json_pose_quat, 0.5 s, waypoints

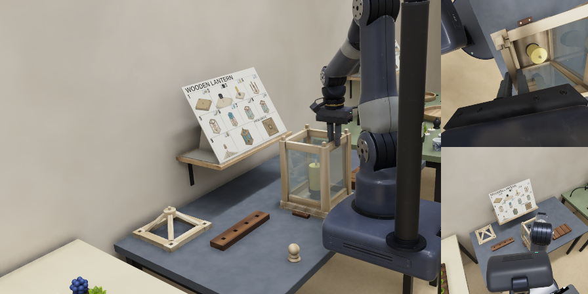R 304 -194 973, 0 0 -100, 100 0 0, 13. Base. Camera -384 1112 1462, 65 -70 -31, -75 -65 -9
{"arm": {"position": [0.304, -0.194, 0.973], "rotation": [0.002, 0.708, 0.706, 0.000], "gripper": 0.013}, "base": [0.000, 0.000, 0.000]}

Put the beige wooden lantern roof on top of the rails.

{"arm": {"position": [0.303, -0.193, 0.970], "gripper": 0.027}}
